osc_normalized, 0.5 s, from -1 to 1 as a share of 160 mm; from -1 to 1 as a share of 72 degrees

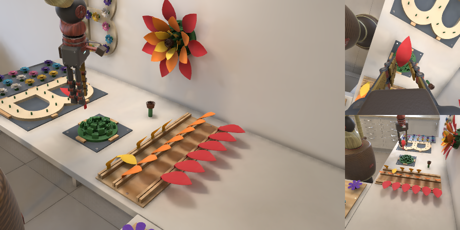R 487 148 144, 6 8 -100, 77 64 9, 38. Base. Camera 53 -737 647, 59 62 -51, 74 -66 6

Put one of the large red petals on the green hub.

[0.013, 0.197, -0.281, 0.002, 0.003, 0.211, 0.44, 0.000, 0.000, 0.000]
